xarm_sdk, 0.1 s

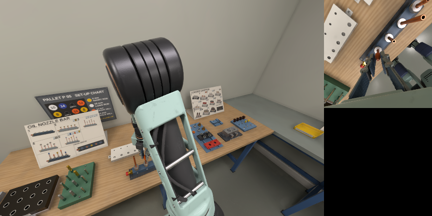R 394 55 143, 0 0 -100, -57 -82 0, 17. Base. Camera 2 102 740, 77 -31 -55, -37 -93 0
arm.set_servo_cartesian([393.9, 55.5, 142.7, -179.8, -0.1, -34.9])
arm.set_gripper_position(104)
base.move(0.0, 0.0, 0.0)

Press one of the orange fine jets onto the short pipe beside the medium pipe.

arm.set_servo_cartesian([393.9, 55.5, 136.7, -179.7, -0.1, -34.8])
arm.set_gripper_position(0)
base.move(-0.1, -0.1, 0.0)
